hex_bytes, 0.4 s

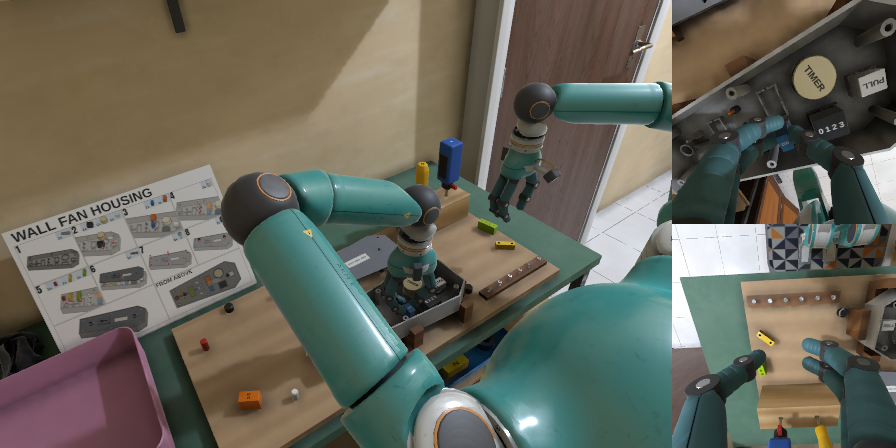R 337 562 761, -1 100 0, -85 -1 -53, 39, tips 0 -29 145, 12 28 147, -12 28 147. L 93 653 591, -6 100 0, 99 6 10, 5, tips 0 12 145, 12 -8 145, -12 -13 147. Base. Camera 736, -5 60 80, 100 7 0

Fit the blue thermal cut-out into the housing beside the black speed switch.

800800800800800800AFF800800800800800800800800800800805816800800800F8480081E8078007EA8028007F0804800800800
